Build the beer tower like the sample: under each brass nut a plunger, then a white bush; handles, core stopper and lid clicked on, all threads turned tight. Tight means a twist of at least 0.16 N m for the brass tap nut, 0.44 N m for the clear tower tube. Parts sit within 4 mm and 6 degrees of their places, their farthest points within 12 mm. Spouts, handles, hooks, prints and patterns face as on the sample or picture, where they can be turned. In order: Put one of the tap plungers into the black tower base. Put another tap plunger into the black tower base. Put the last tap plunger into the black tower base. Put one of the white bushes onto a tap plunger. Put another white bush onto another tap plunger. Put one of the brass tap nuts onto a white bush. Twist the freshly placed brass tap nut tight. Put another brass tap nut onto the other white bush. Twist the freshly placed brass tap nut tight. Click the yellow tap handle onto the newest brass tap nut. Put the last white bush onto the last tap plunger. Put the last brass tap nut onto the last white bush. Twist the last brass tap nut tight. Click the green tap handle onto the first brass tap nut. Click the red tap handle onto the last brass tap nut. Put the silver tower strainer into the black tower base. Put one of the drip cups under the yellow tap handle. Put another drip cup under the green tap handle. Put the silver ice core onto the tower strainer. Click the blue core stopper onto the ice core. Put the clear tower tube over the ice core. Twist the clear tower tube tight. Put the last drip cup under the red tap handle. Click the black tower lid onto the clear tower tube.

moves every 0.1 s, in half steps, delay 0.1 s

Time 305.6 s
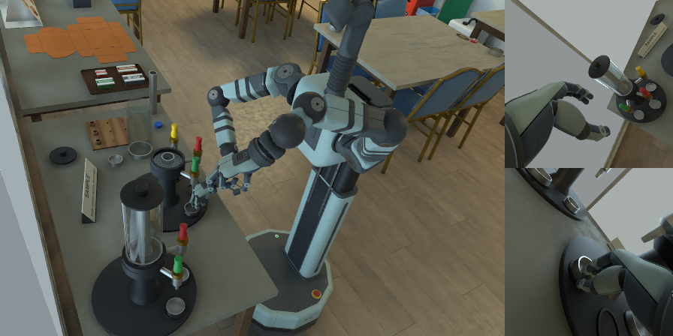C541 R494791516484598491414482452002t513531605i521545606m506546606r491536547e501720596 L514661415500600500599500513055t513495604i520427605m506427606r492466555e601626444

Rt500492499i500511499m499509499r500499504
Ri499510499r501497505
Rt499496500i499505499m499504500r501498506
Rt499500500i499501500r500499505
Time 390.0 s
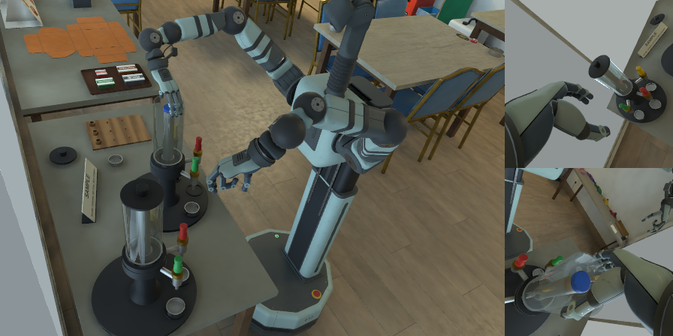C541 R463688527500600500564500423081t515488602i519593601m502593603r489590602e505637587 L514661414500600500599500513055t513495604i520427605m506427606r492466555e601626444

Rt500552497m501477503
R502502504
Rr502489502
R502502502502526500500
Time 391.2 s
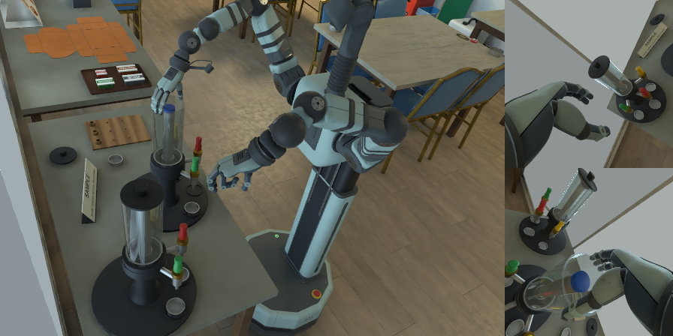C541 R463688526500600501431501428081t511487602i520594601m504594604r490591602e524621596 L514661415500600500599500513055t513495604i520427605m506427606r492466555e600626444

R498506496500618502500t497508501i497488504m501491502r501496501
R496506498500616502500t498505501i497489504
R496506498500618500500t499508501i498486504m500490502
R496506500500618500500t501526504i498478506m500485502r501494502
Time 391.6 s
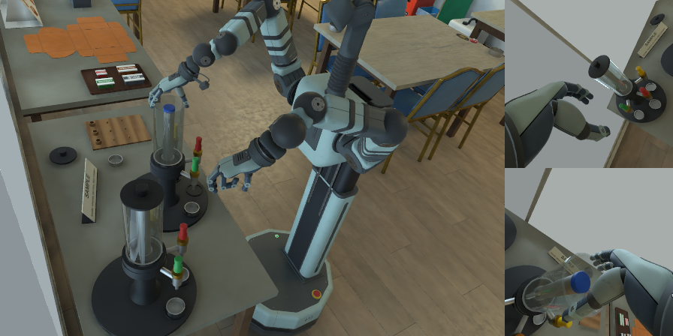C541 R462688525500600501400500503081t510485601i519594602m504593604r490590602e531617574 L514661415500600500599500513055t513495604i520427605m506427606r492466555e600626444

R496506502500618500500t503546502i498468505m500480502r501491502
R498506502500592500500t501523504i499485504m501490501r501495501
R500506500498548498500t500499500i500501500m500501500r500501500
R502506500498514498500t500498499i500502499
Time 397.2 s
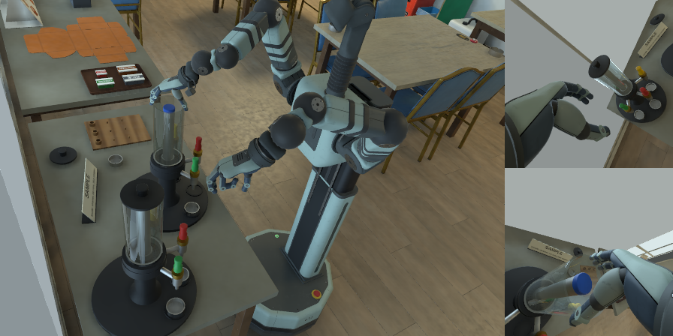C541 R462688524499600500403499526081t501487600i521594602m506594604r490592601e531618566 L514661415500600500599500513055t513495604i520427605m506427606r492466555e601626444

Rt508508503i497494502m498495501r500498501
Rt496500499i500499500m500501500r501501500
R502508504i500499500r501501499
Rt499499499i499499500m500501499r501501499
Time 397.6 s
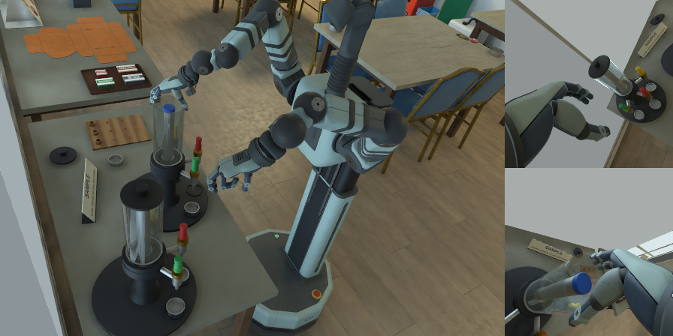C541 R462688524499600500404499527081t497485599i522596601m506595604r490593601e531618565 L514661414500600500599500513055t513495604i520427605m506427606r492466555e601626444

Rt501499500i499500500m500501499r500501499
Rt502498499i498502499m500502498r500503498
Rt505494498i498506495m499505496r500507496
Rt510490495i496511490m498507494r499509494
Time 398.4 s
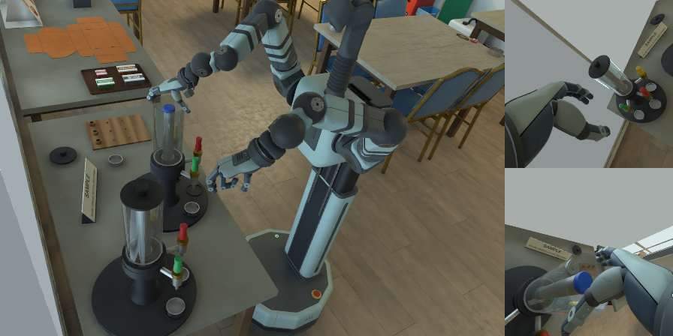C541 R462689525499600500405499530081t508476596i517605592m504603597r490603594e531619564 L514661415500600500599500513055t513495604i520427605m506427606r492466555e601626444

Rt503501500
Rt501501500
hold
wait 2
R502496504
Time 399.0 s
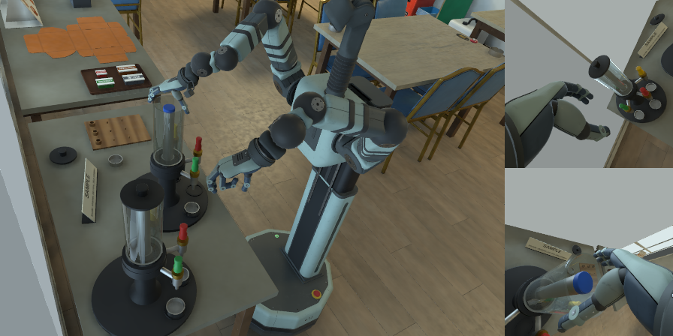C541 R462689525499600500405499530081t512477596i518603596m504603597r490603594e531619564 L514661415500600500599500513055t513495604i520427605m506427606r492466555e601626444

R502480504
R502460502
R502450502
R502454502
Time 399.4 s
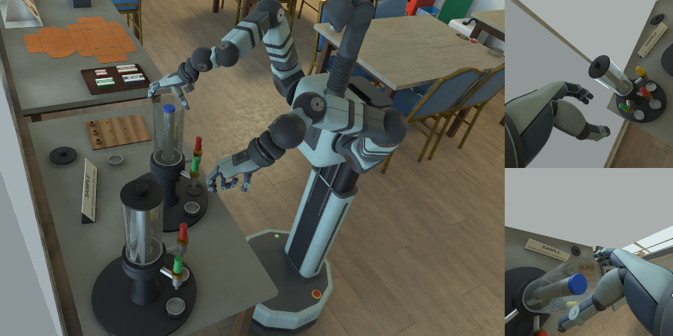C541 R462682525499600500405499530081t512477596i518603596m504603597r490603594e533617564 L514661415500600500599500513055t513495604i520427605m506427606r492466555e601626444

R502468502
hold
hold
hold
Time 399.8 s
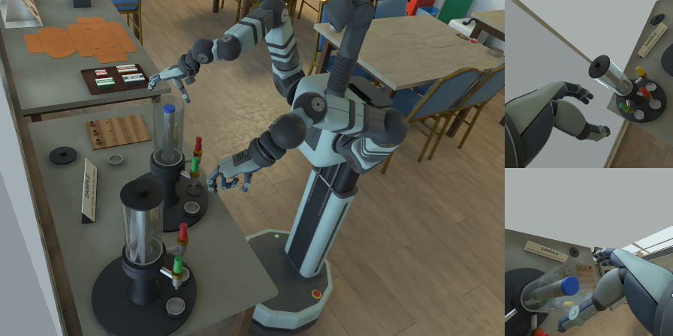C541 R462678524499600500405499530081t512477596i518603596m504603597r490603594e535617564 L514661414500600500599500513055t513495604i520427605m506427606r492466555e601626444

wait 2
R502498504
hold
R502500504
hold
R502500504
hold
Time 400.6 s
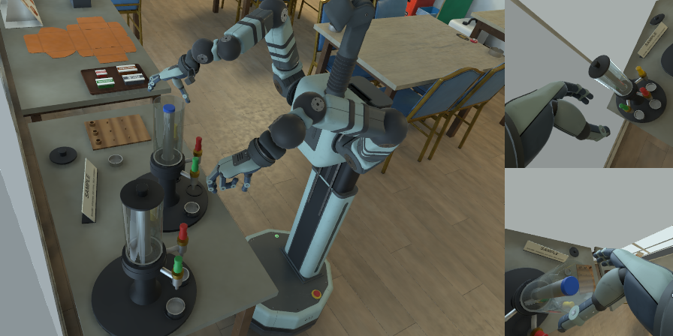C541 R462678525499600500405499530081t512477596i518603596m504603597r490603594e535617564 L514661415500600500599500513055t513495604i520427605m506427606r492466555e601626444

Ri500499501
Rt500502501i500497502m500499501r500495502
Rt503506504i501493506m501495504r499472505
Rt500510506i502489507m501490506r500440489
Rt499511506i502489506m502488507r501439468
Rt499508504r503459461
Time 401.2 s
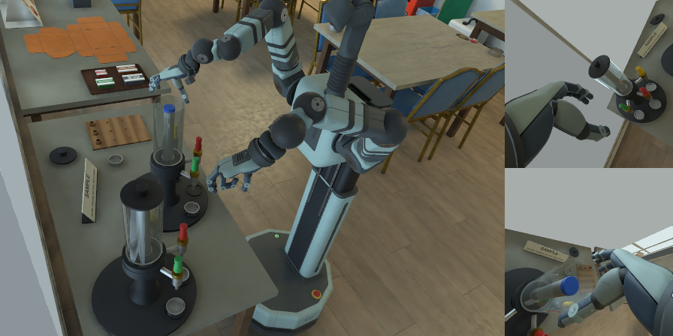C541 R462678525499600500405499530081t514483600i519595602m504596602r488560595e535617564 L514661415500600500599500513055t513495604i520427605m506427606r492466555e601626444

Rr502486470
hold
hold
Rr500500497
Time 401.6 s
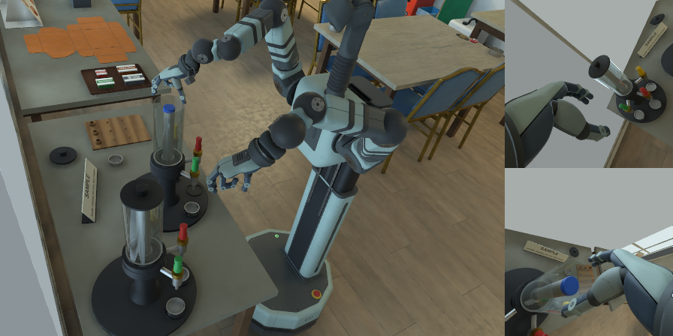C541 R462678525499600500405499530081t513490603i520589604m506590605r491534558e535617564 L514661415500600500599500513055t513495604i520427605m506427606r492466555e601626444

hold
hold
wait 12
R480494520t500508501i500493501m500497500
R459488539t500512501i500489501m500493500
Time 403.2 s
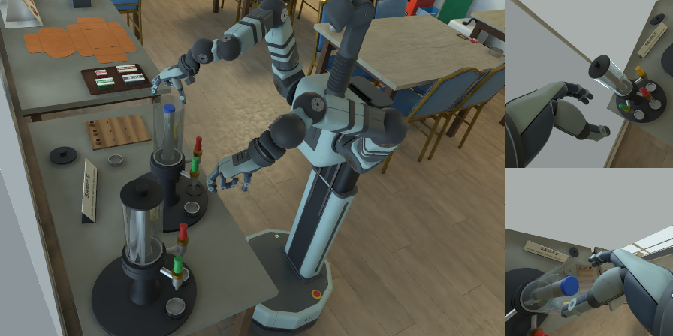C541 R461678526499600500405499530081t513491603i520588604m506589605r491534555e534617565 L514661414500600500599500513055t513495604i520427605m506427606r492466555e601626444

R437490561500496502500t500514501i500487501m500490500
R423498576502494504500t500512500i500489500m500489500
R419514582502492504500t500512500i500489500m500489500
R423532578502490504500t500512500i500489500m500489500
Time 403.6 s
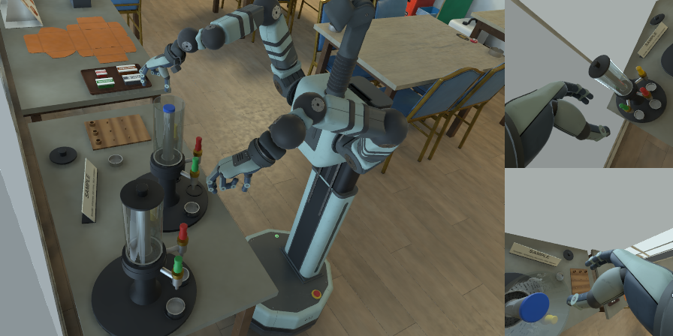C541 R446678540498600501404498527055t513507604i520572605m506577605r491534555e528619572 L514661415500600500599500513055t513495604i520427605m506427606r492466555e601626444

R430552572499488506500t500512500i500489500m500489500
R441570563499488506500t500512500i500489500m500489500
R447584556501490506500t500510500i500489500m500488500e444538542
R454592546501492506500t500502500i500495500m500488500
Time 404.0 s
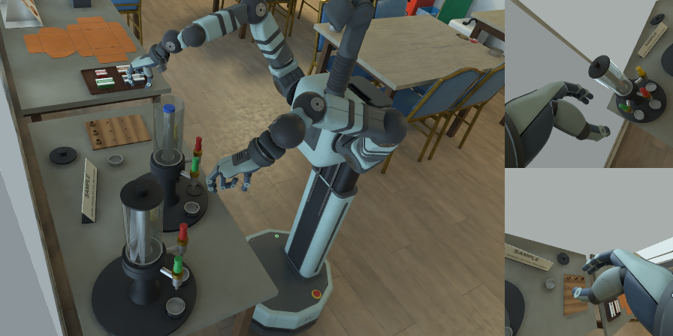C541 R433692553494600502402494519028t513520604i520559605m506563605r491534555e518624582 L514661415500600500599500513055t513495604i520427605m506427606r492466555e601626444

R459600539499492506500t500502500i500496500m500495500
R465602535499492506500t500499500i500499500m500498500
R467606531499492506500t500510498i499494499m500496499r500500499
R470606528500492504500t499500500i500499500m500498500r501500500
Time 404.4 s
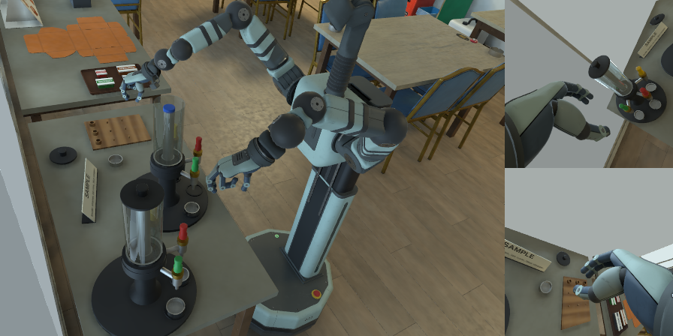C541 R424714561491600501401491513021t513522604i520555605m506557605r491534555e508634587 L514661415500600500599500513055t513495604i520427605m506427606r492466555e601626444

R472606524500492504500t500503499i500498499m500498499
R474608522500494504500t500498501i500502500m500500501r500500501
R476610520500494504500
R479610516500494504500
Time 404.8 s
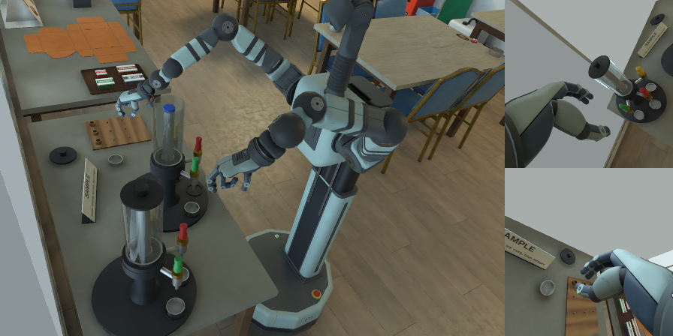C541 R418737565488599501401488508018t513524604i520554605m506555606r492534556e498648587 L514661415500600500599500513055t513495604i520427605m506427606r492466555e601626444

R481612514500494504500
R483614513500494504500m500500499
R485612511500494504500
R487612511
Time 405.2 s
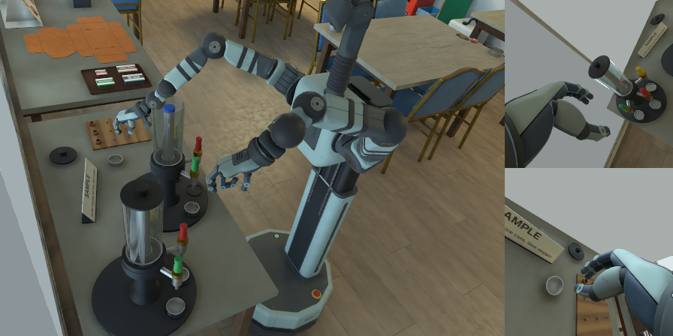C541 R414761568486599501401486504019t513524605i520555605m506555605r492534556e491666585 L514661415500600500599500513055t513495604i520427605m506427606r492466555e601626444

R489612507498496502500
R492606505498496504500
R498588504
R502562502
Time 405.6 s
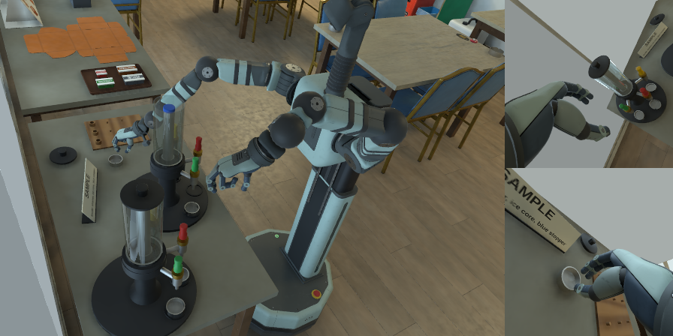C541 R411783570485599500401485501019t513524605i520555605m506555605r492534556e490687581 L514661415500600500599500513055t513495604i520427605m506427606r492466555e601626444

R504530500
hold
hold
hold
hold
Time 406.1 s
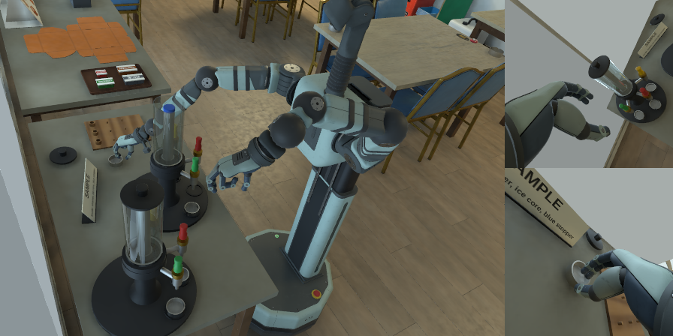C541 R411787570484599500401484501019t513524605i520555605m506555605r492534556e490691580 L514661415500600500599500513055t513495604i520427605m506427606r492466555e601626444

hold
hold
R502496498
hold
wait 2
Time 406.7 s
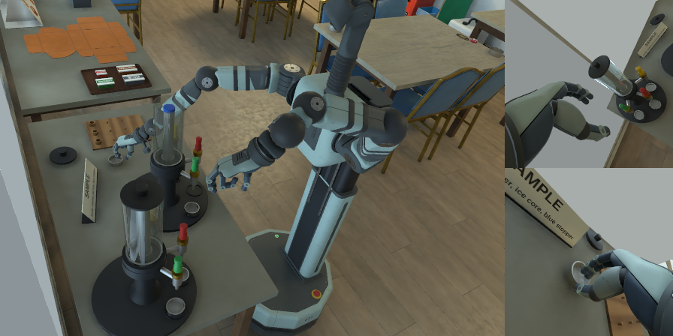C541 R411787569484599500401484501019t513524605i520555605m506555605r492534556e490691580 L514661415500600500599500513055t513495604i520427605m506427606r492466555e601626444

R498510502
R496522504
R498530504
R500526502t500502500m500499501
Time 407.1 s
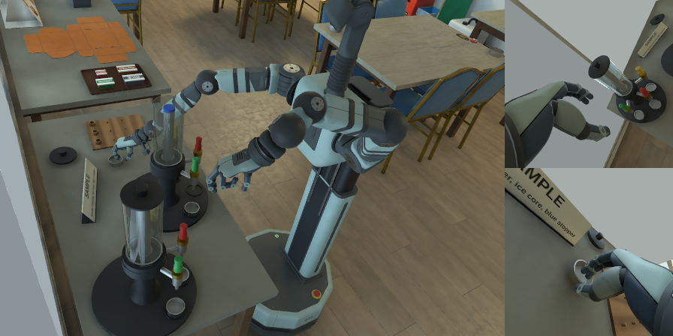C541 R410791570484599500401484501019t513524605i520555605m506555605r492534556e491696579 L514661415500600500599500513055t513495604i520427605m506427606r492466555e601626444

R504516500t500505500i500497501m500496501
R504506500t500505500m500495500
Rt500505500i500496500m500494499
Rt500505500i500494500m500494500
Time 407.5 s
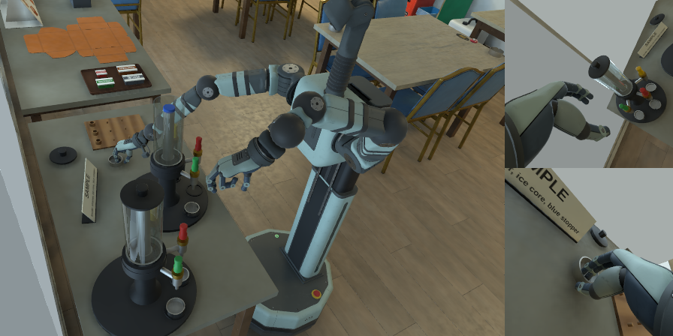C541 R410793570484599500401484501010t513528605i520552606m506550605r492534556e492699579 L514661415500600500599500513055t513495604i520427605m506427606r492466555e601626444

Rt500505500i500494500m500495500
Rt500505500i500494500m500495500
R504496500t500505500i500493500m500494500
R506484501t500504499i500497499m500498499
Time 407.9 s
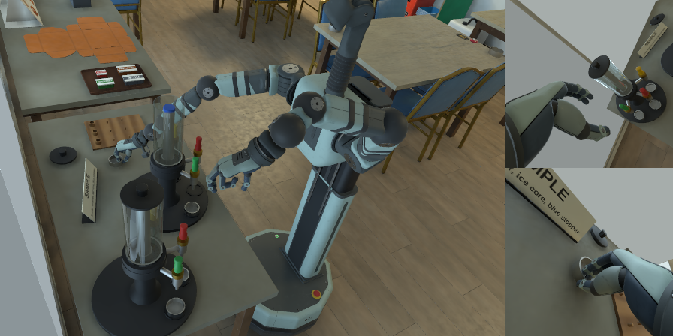C541 R410793570484599500401484501001t513532605i520546606m506545606r492534556e492699579 L514661415500600500599500513055t513495604i520427605m506427606r492466555e601626444

R510472505t501512495i499494497m499495497r500500498
R523464512502490500500t502520490i498492495m499492494
R544466522502480500500t503521490i497490496m499490494r500500497
R570464530500474502500t503521491i497489496m499489494
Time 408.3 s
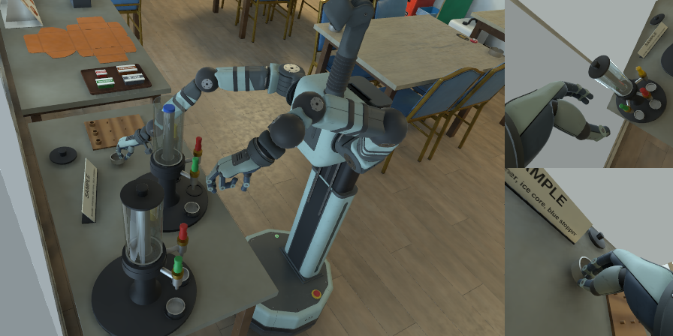C541 R415788572484599500401484494000t513534604i520546605m506545605r492534554e490688583 L514661415500600500599500513055t513495604i520427605m506427606r492466555e601626444

R590464532498472502500r500500498e503424560
R602464529498470502500t502519491r500500498e507434561
R604470523500468502500r500500498
R605474515500468500500
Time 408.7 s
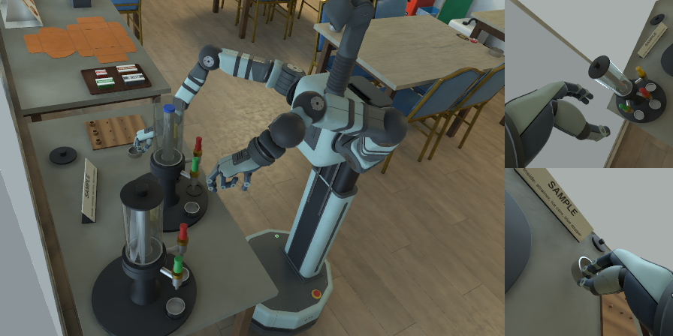C541 R435781577483599496405483474000t513534604i519545606m508545605r492534551e491673595 L514661415500600500599500513055t513495604i520427605m506427606r492466555e601626444

R608480507500468500500t502520491r500500498
R609484497498468500500
R607490489498468502500
R606494481498466502500r500501498
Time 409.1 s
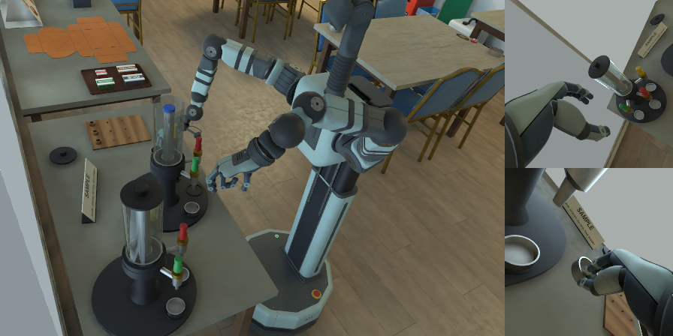C541 R457778577485598492413482453000t513534604i519545606m508545605r492534549e493669600 L514661415500600500599500513055t513495604i520427605m506427606r492466555e601626444

R605500473500466502500
R601506462500466502500
R596512452498466500500e496536502
R589518443498466500500t503520491r500501499
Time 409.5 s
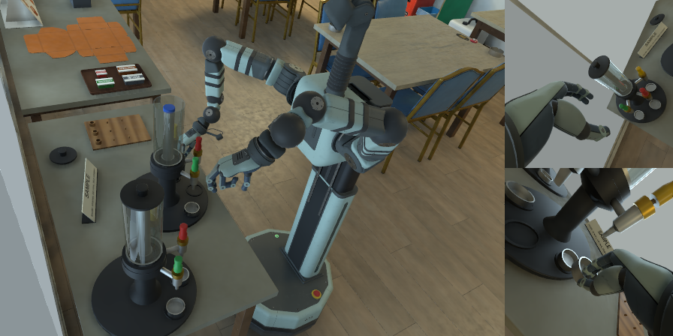C541 R478779569487598488427482434000t513534604i519545606m508545605r492535548e492674601 L514661415500600500599500513055t513495604i520427605m506427606r492466555e601626444

R582522437498466502500
R570524430498466502500
R556524428498468500500
R531520442500476500500
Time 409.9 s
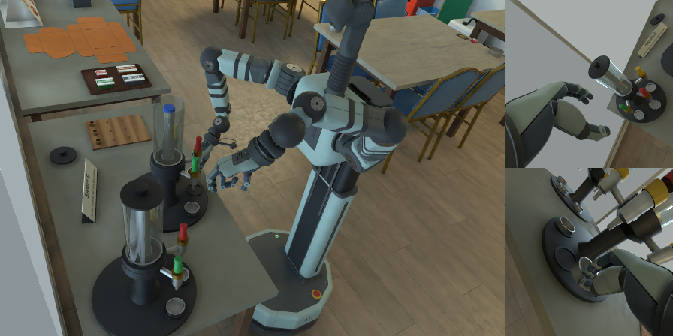C541 R492784555489598484445481419000t513534604i519545606m508545605r492536547e491683595 L514661415500600500599500513055t513495604i520427605m506427606r492466555e601626444

R507512458500488500500
R493508467
R488506475
R491502485
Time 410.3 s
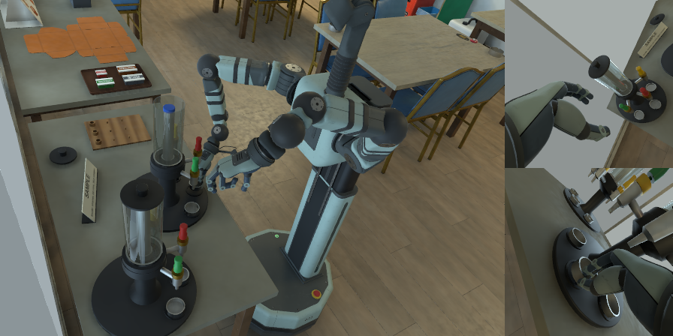C541 R492787547490598483450481416000t513534604i519545606m508545605r492536547e490684589 L514661415500600500599500513055t513495604i520427605m506427606r492466555e601626444

Ri499490496m497489494
hold
hold
R504504502496500504500
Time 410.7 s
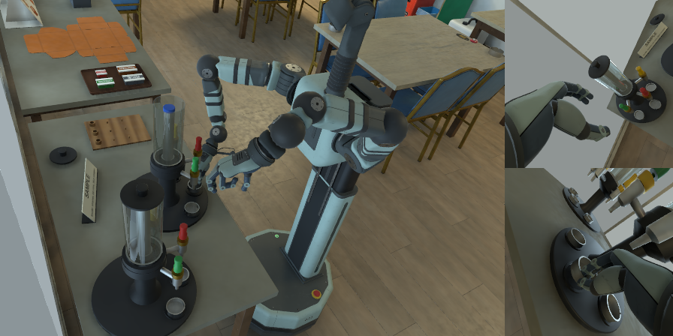C541 R491787546490598483449481416000t514534604i521545606m508545605r492536547e490684588 L514661415500600500599500513055t513495604i520427605m506427606r492466555e601626444

R504510504494500505500i497492496m496488493
R504512504
R502510502
R502508502
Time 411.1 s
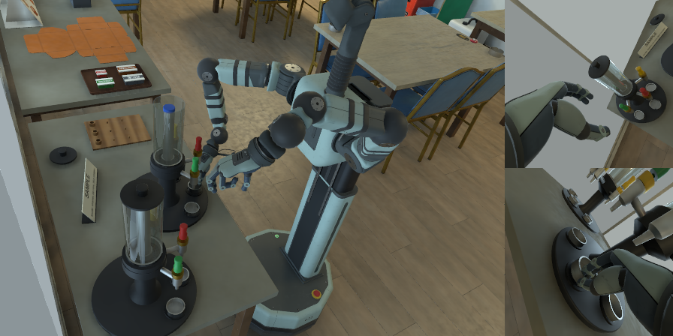C541 R491789547488597481450477416000t514534604i521545605m508544605r492536547e490689590 L514661415500600500599500513055t513495604i520427605m506427606r492466555e601626444

R502506500
R502506500
R502506500
R502504500
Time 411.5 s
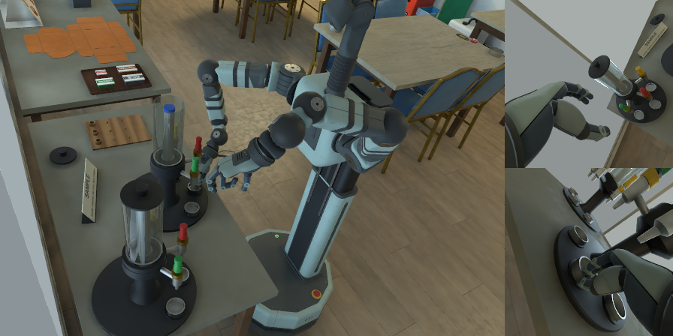C541 R491791547488597481450477416000t514534604i521545605m508544605r492536547e490690590 L514661415500600500599500513055t513495604i520427605m506427606r492466555e601626444

hold
hold
Rt502515494i498493498m497490495
Rt501505498i499498499m499497498
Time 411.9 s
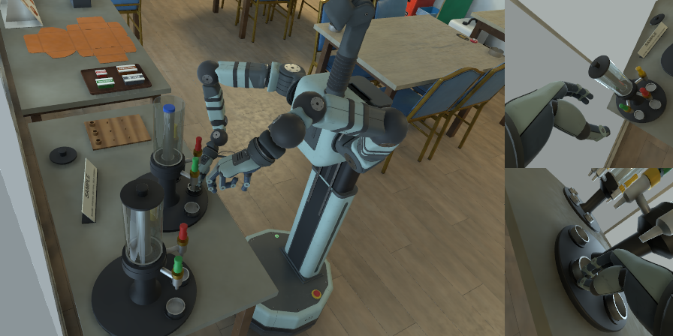C541 R491791547488597481450477416000t514534604i521545605m508544605r492536547e490690590 L514661415500600500599500513055t513495604i520427605m506427606r492466555e601626444

Rt500499500i500501500m500501500
hold
Rt500499500i500501500m500501500
hold
Rt500497500i500503500m500503500
Rt499493500i500507500m500508500r500499502
Rt499492500m499507500r500498505
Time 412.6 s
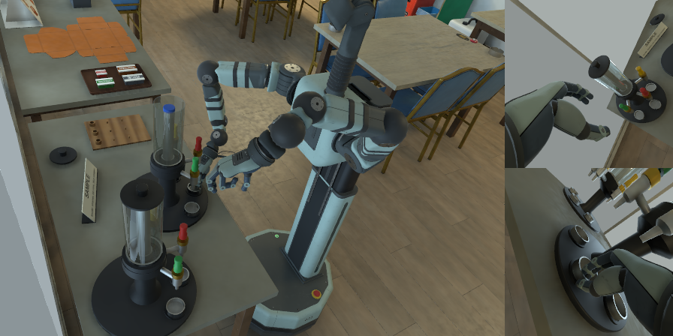C541 R491791547488597481450477416005t514531604i521548606m508548605r492536547e490690590 L514661415500600500599500513055t513495604i520427605m506427606r492466555e601626444

Rt499495500i500504500m498505500r500498506
Rr500499505
Ri499500500r500500504
Rm499500500
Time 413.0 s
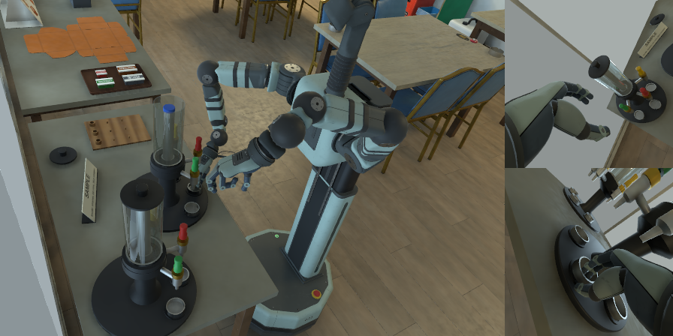C541 R491791547488597481450477416016t513525604i521554606m506554605r492534553e490690590 L514661415500600500599500513055t513495604i520427605m506427606r492466555e601626444

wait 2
R502498502
R502496502
R502486500
R502476502t500498500i500502500m500502500
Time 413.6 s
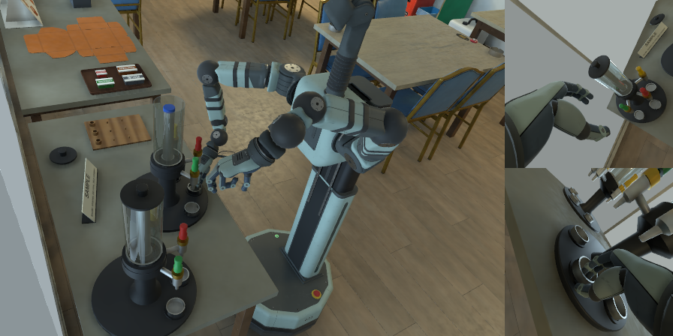C541 R491791547488597481450477416017t513525604i520554606m505554605r492534555e490689590 L514661415500600500599500513055t513495604i520427605m506427606r492466555e601626444

R501474508t500495500i500506500m500505500
R501478516500502500500t500492500i500509500m500509500
R499476538502506498500t500489500i500511500m500511500
R493470560504510496500t500490500i500509500m500509500
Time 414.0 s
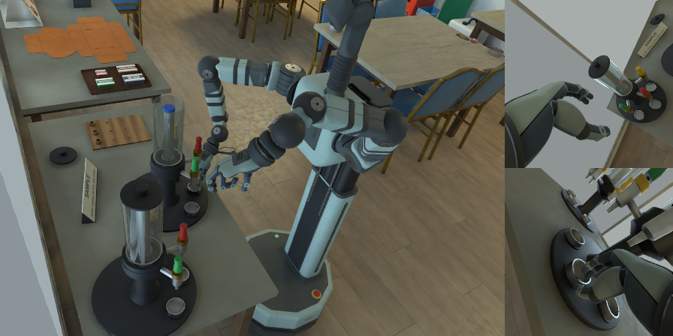C541 R491786549488597481449477417028t513519604i520560606m505560605r492534555e490684593 L514661415500600500599500513055t513495604i520427605m506427606r492466555e601626444

R490464573504512496500
R488462575504512498500t500497500
R491466563m500501500
R496474544
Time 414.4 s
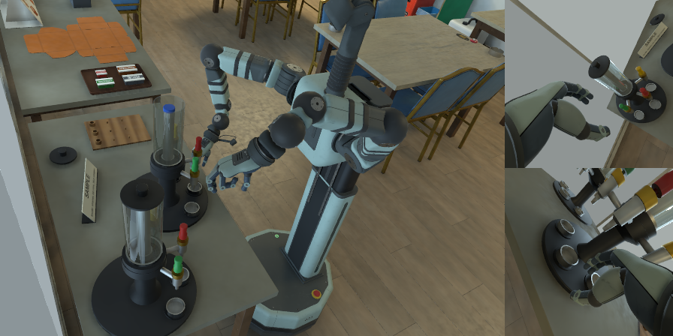C541 R489779564489598485442481421043t513511604i520567606m505567605r492534555e492675602 L514661415500600500599500513055t513495604i520427605m506427606r492466555e601626444

R500484522
hold
R500498500
hold
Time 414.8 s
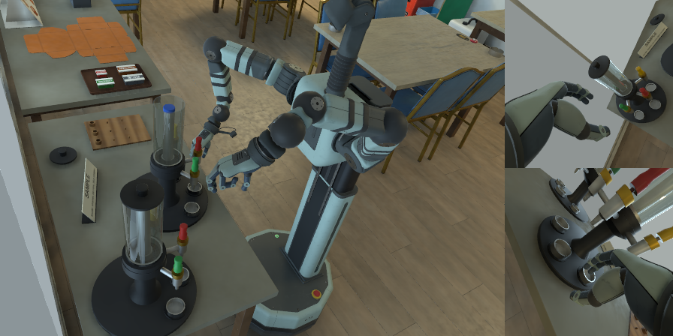C541 R489776568489598485442481421044t513511604i520567606m505567605r492534555e493673604 L514661415500600500599500513055t513495604i520427605m506427606r492466555e601626444

hold
B504496500
R502498500500502500500 B512488500
B522478500
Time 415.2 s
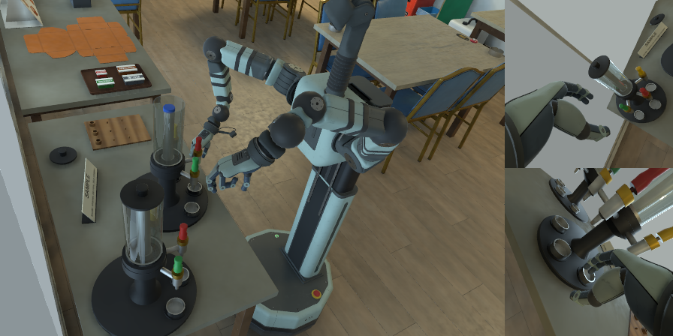C541 R488776568488598485442481421044t513511604i520567606m505567605r492534555e491673604 L514661415500600500599500513055t513495604i520427605m506427606r492466555e598626444

B530470500
B537463499
R498504504 B542457499
B545454500
